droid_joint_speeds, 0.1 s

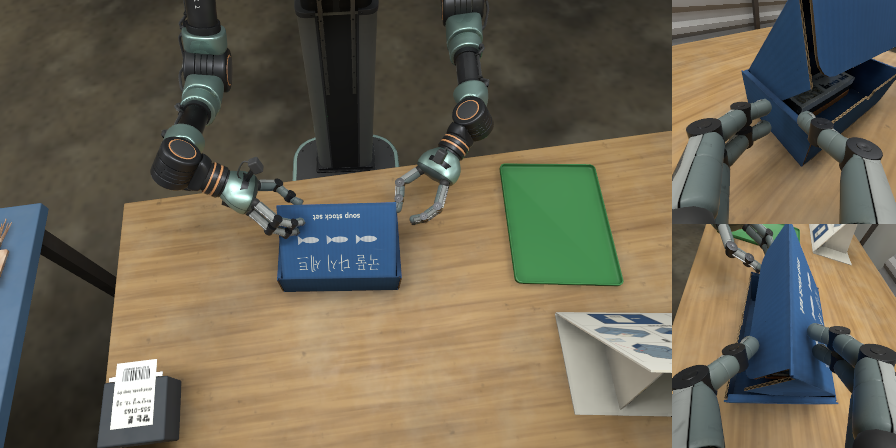R joints 11 8 100 63 -92 2, 503 -89 164, 15 81 -56, 95 3 30, 49, tips 0 -33 145, 12 30 146, -12 36 147. L joints -20 10 110 69 -41 23, 474 138 97, 72 -60 -34, -64 -77 0, 25, tips 0 22 146, 12 -20 147, -12 -20 147. Torso joints 770. Base. Camera 904 24 922, -44 -4 -90, 1 100 -5

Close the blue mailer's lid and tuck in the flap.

[0.00, 0.02, 0.02, 0.02, -0.01, 0.02, 0.63, 0.000, 0.000, 0.000, 0.000, 0.000, 0.000, 0.000, 0.000, 0.000, -0.05, -0.04, -0.02, 0.04, 0.02, -0.10, 0.81, 0.000, 0.000, 0.000, 0.000, 0.000, 0.000, 0.000, 0.000, 0.000, 0.001, 0.000, 0.000, 0.00]
